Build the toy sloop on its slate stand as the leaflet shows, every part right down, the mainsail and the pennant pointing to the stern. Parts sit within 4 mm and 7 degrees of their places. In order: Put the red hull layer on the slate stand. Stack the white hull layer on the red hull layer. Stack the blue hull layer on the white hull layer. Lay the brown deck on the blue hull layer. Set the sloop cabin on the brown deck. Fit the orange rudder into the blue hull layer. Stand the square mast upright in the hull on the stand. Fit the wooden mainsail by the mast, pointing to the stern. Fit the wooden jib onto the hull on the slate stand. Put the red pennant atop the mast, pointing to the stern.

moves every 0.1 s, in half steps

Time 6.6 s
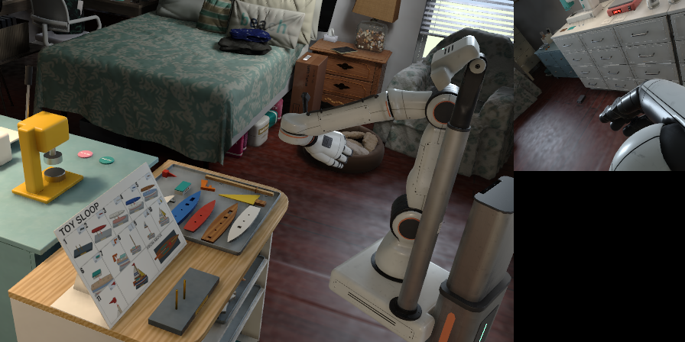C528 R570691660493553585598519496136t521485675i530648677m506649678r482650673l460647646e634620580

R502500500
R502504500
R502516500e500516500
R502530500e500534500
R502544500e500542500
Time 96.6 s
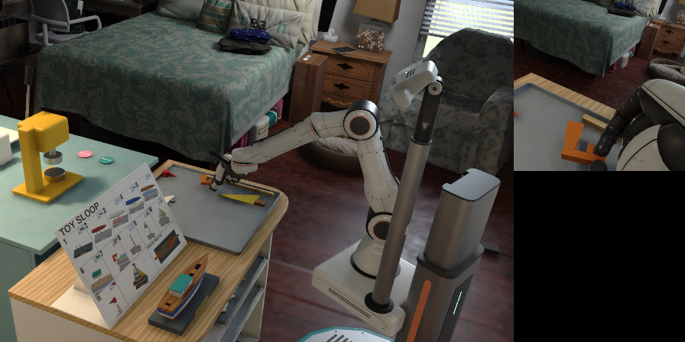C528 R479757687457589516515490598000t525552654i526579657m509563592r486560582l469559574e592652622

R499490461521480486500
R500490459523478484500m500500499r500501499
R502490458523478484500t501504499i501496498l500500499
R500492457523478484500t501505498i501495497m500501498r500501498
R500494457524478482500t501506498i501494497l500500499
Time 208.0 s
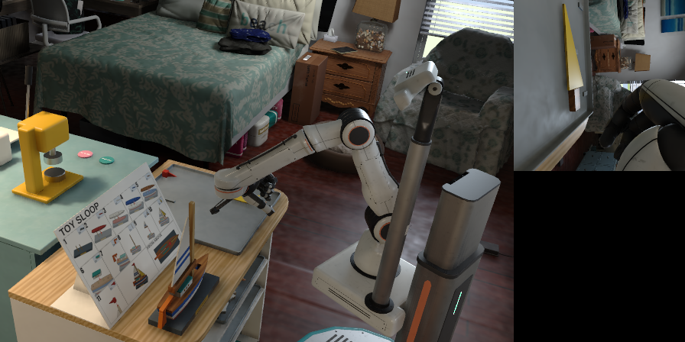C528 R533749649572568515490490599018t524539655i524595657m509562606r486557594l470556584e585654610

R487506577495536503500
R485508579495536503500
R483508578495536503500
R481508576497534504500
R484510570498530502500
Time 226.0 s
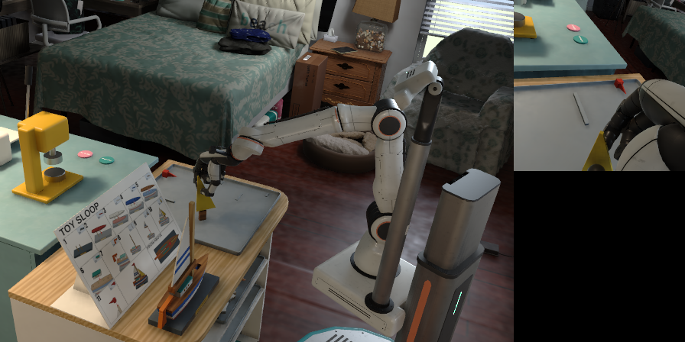C528 R472736639472595485451500587005t524548655i525587657m509562606r486557594l470555585e609646614

Rt500502500i501495500
Rt500502500i501495500
Rt500502500i501495500
Rt500503500i500495500
Rt500504500i500495500
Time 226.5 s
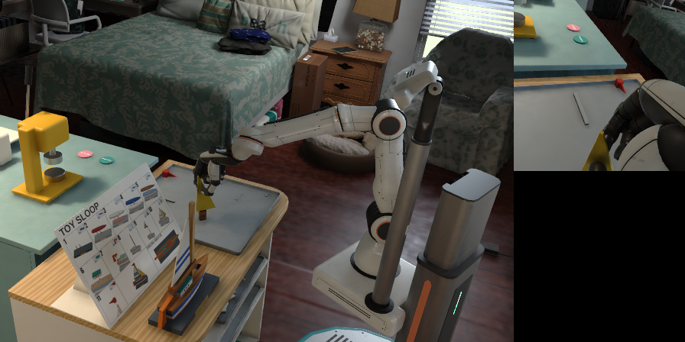C528 R472736639472595485451500587000t524552655i526580657m509562606r486557594l470555585e609646614

R502498500t500504500i500495500
Rt500505499i501495499
R502494500t500500499i500498499
R504484501t501503498i501497498m500500498r500500498l500500498
R504474501t501505497i501494496m500499495r500500496l501500496
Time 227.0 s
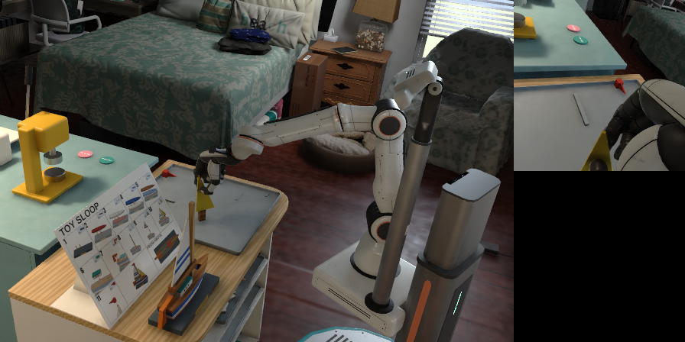C528 R472735639473595485451500587000t524554655i526576657m509561605r486557594l470555585e609646614

R502466500t501506496r500500496
R502470500t501507497i501494497m500500495r500500496l501501496
Rm500500495r500500496l501501496
Rt501506498r500500496
Ri501494497m500500496r500501496l500501497
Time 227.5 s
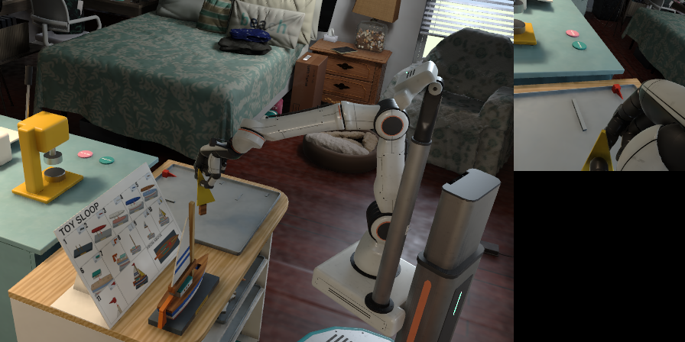C528 R472730639472595485451500587000t525555654i527576656m509561597r486557587l470556578e610646614

Rm500500496r500501496l500501497
hold
Rm500501496r499501496l500501497
R502498502
hold
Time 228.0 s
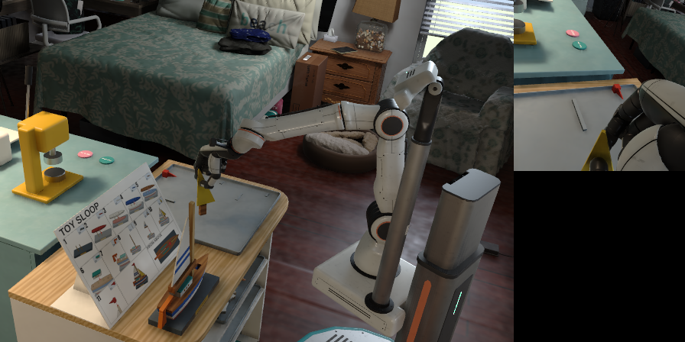C528 R472730639472595485451500587000t525555654i527576656m509562591r486558581l469558574e610646614

Rm500502498r500502498l500501499
hold
hold
R505490485502496502500r499502499
R507480465501492504500
R507472442501490506500
